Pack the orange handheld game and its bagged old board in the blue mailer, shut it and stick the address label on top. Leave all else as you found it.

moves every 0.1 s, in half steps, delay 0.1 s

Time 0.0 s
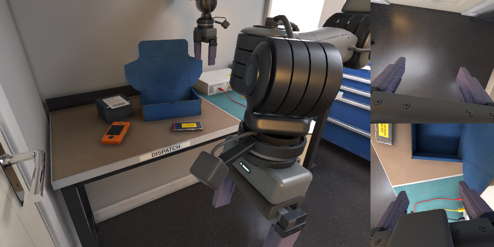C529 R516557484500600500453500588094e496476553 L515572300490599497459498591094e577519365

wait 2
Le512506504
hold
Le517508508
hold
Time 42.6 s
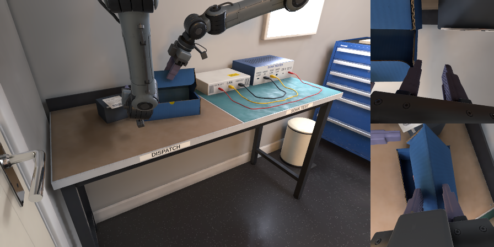C529 R479569473450584520477464590038e591495476 L445575455468509594408473472052e474492359

R506544482524500505500 L491510478460494555500
R504530491515500504500 L494506485473496535500
L497502498
L500500503499500502500
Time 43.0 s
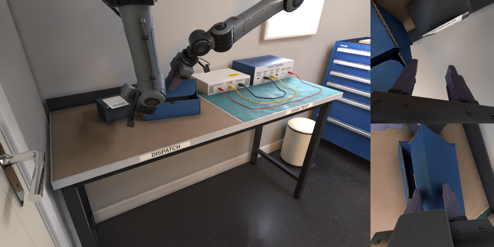C529 R480576469447579531478452585038e588496475 L444576451461518590422441479052e474490356

hold
hold
hold
R500500500500500500500
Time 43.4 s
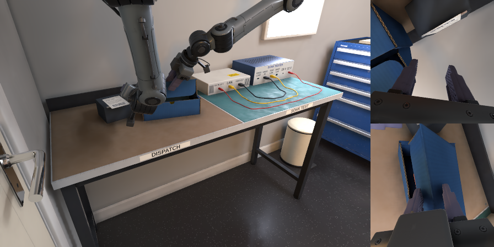C529 R480576470447579531478452585038e588496475 L444576452461518590423440479052e474490356

hold
hold
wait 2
R500516500509500502500 L498492499495500506500
R504532498516500502500 L497484498489500512500
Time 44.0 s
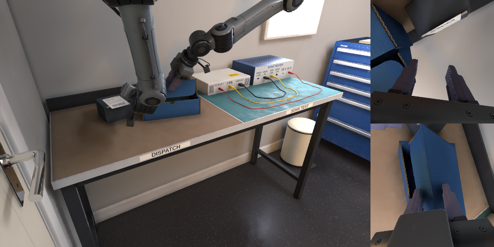C529 R480576470447578532478451585038e587496474 L444576452461519590423440479052e474490355

R505538494518502503500 L496486492484500518500
R505536486512502504522 L497488490480500523500
R507528478500500500500 L497494485474502528500
R509522469492500497500 L493502480470502533500
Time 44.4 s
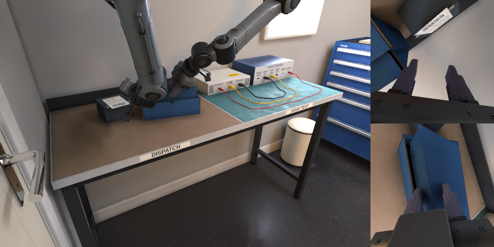C529 R481585466445574539480443580037e582498469 L443573449458526587435424491052e472487350

R505528476492500497500 L494512478465504536500
R505536484 L493522477459504537500
R502534494 L490526480461504531500
R502528497 L490530487465506526500
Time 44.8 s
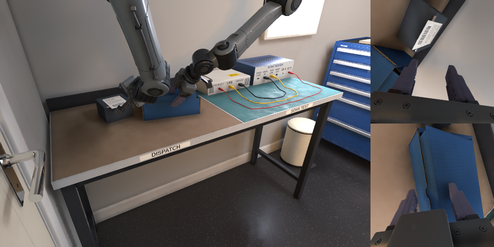C529 R482590463446576537479446581060e581499465 L441576445452537580455412514052e470486349

R501526498 L488530496470506520500
R501524498 L488530503475506516500
R501516498 L487526507482504511500
R501506498 L487520510487502507500
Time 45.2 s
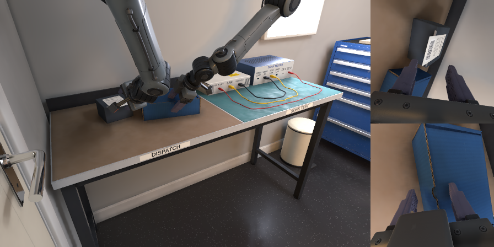C529 R482595463446575537479445581061e579500463 L439583444450546573469411534052e468488352

R503488492 L492510507
R507466488e521496521
R516442489495500504500e539490535
R534432495492502504500 L500500500
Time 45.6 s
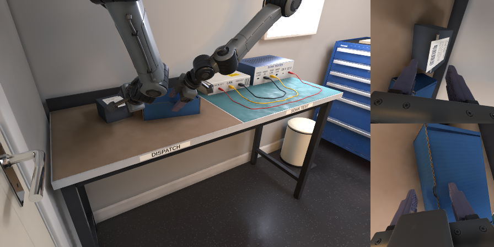C529 R483590461446576536479446582060e584499467 L437584445449548572472412538052e468489353

R563432500488502506500
R582434505483504509500
R594438509483504509500
R595442507484506508500e609452535
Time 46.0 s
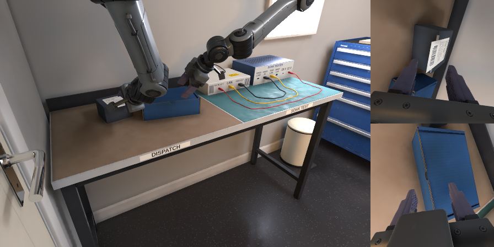C529 R498575461443577529484454587060e606493475 L437584445449548572471412538052e468489353

R591448506485508506500e595452527
R579454505488510503500e579456515
R559466502490510500500
R540478500494508498500
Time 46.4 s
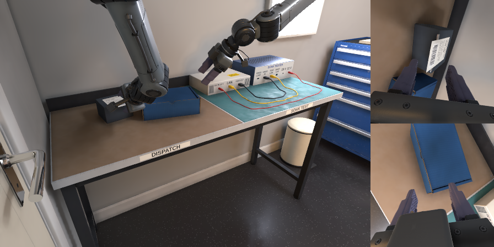C529 R518563462442578525491464593060e623483479 L438584445449548572471412538052e468489353

R519490502497504498500
R504498501
hold
hold
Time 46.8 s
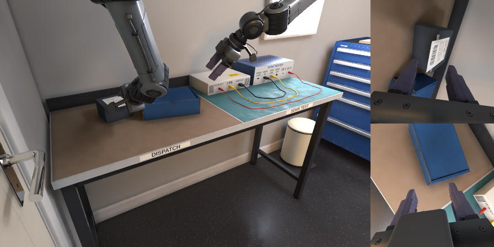C529 R520562463444579525492465594060e625482479 L437584445449548572471412538052e468489353

L492506511
L483514522
L480516530
L480514530
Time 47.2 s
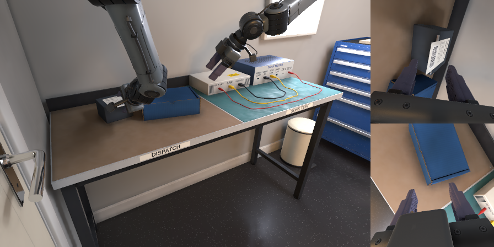C529 R520562463444579525492465593060e625482479 L435586449449547572472412538052e467491357

L481508525
L484504521
L488502516
L490502513500500500460
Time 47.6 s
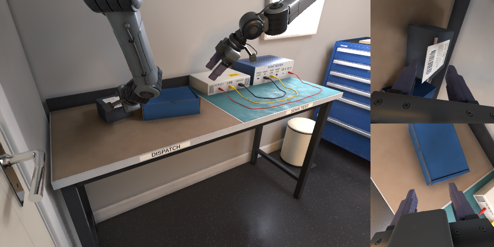C529 R520562463444579525492465593060e625482479 L431588454449547572471412538052e465493361

L494500508500500500460
L496500505500500500460
L498500503500500500460
L496498505500500500467
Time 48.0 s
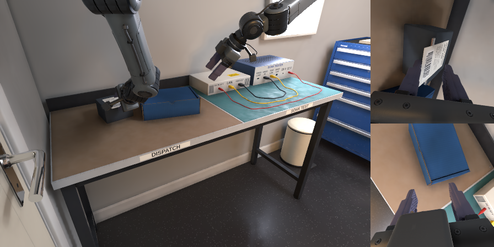C529 R520562462444579525492465594060e625482479 L430589455449548571471412538026e465493361

hold
hold
hold
hold
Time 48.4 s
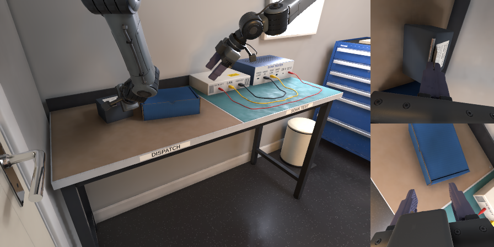C529 R520562462444579525492465593060e625482479 L430588456449548571471412538000e465493362

hold
hold
L500486500
L500472500
L501468498
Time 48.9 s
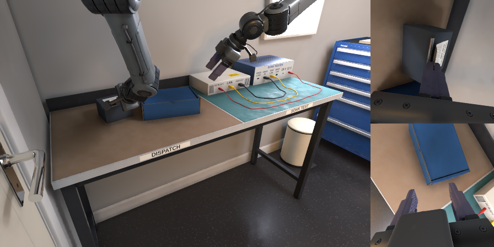C529 R520562463444579525492465593060e625482479 L430586456449548572471412538000e464492359

L504466495
L502454497
L502442501
L508440506500504500500
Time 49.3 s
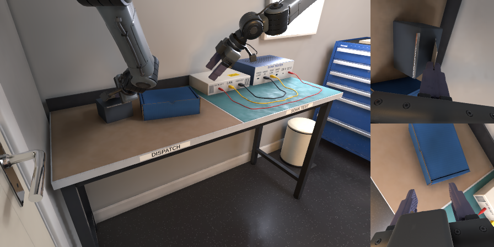C529 R520562463444579525492465593060e625482479 L430577455449548571471412538000e462488353

L523446513500508500500
L555464527500512503500
L584484539500518503500
L600492546500520500500
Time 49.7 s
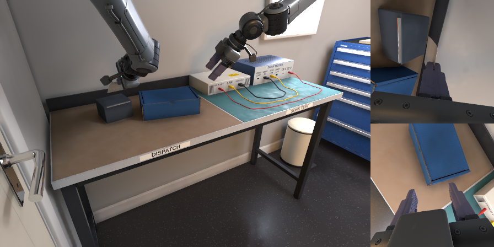C529 R520562462444579525492465594060e625482479 L439567460454548575475412541000e462487350

L602494545498520499500
L604498544498520499500
L603500543498522499500
L592502538498522499500
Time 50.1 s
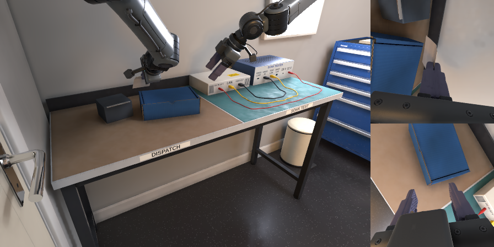C529 R520562463444579525492465593060e625482479 L462566470467549580481413545000e467490355

L577502531498520499500
L559506522498516499500
L539508515500512497500
L520506507501508498500
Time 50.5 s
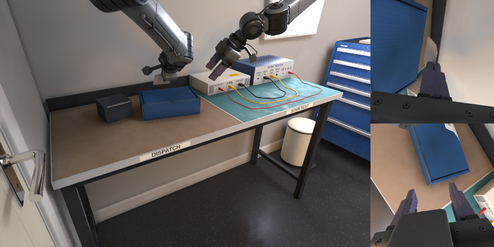C529 R520562463444579525492465593060e625482479 L478567476479550584487413548000e469492359

hold
L500500500
hold
L500502500
L500520500
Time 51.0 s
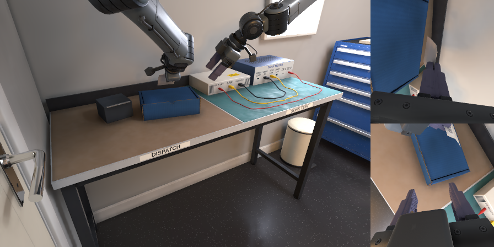C529 R520562463444579525492465593060e625482479 L479567476480550584488413548000e468492359

L500538500
L501546498497500500500
L501548496494500498500
L502546491490500497500
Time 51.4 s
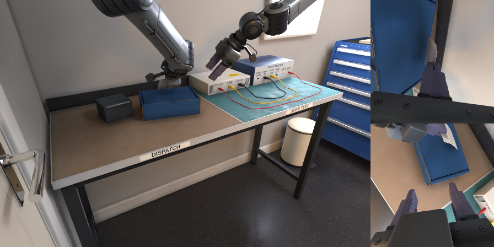C529 R520562463444579525492465593060e625482479 L479577476480551583487414550000e470494363

L503542487485500496500
L503538490479500494500
L502530494476500495500
L500522497478500496500
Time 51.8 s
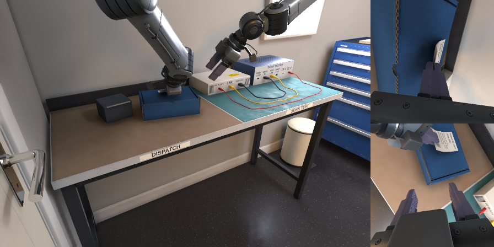C529 R520562462444579525492465593060e625482479 L479585474482562577485421560000e470495365

L501516496484500495513
L500508497490500497500
hold
L500500500500500500500
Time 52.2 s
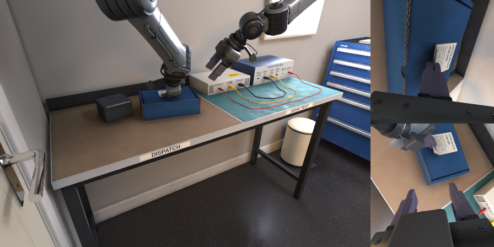C529 R520562463444579525492465593060e625482479 L479587473484570570483428568005e470496366

L501502498
hold
hold
hold
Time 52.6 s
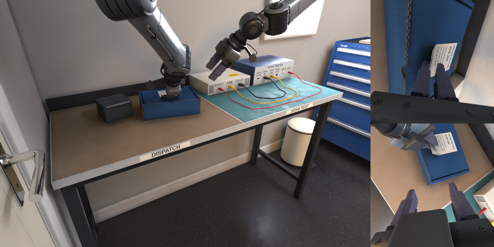C529 R520562463444579525492465593060e625482479 L479588473484570570483428568013e470496366

L504500488
L507498475
L507498468
L506496469
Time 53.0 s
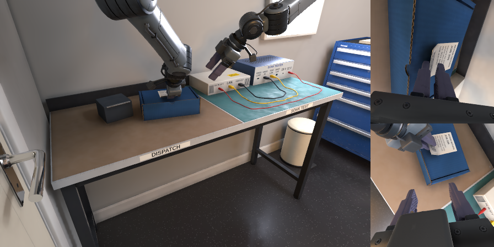C529 R520562462444579525492465594060e625482479 L480587470484570570483428568013e470494363

L508494473
L507494475
L504496485
hold
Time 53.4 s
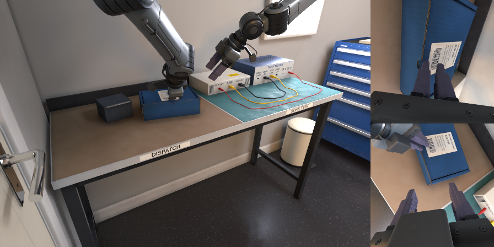C529 R520562463444579525492465593060e625482479 L482586464484570570483428568013e470492359

hold
hold
hold
L497492513
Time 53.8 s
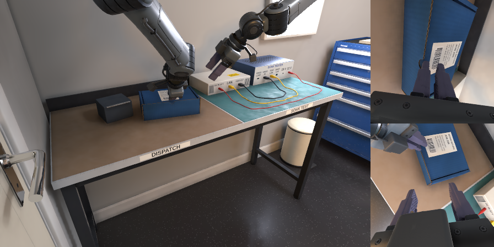C529 R520562463444579525492465593060e625482479 L482586464484570570483428568013e470492359

L493488530497500500500
L487494543
L485504549497500500500
L490514540494500501500
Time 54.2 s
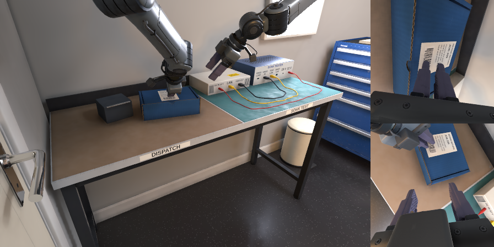C529 R520562462444579525492465593060e625482479 L479585472484571569483429569013e469495364

L495518526
L497524510
L499524502
L500516500
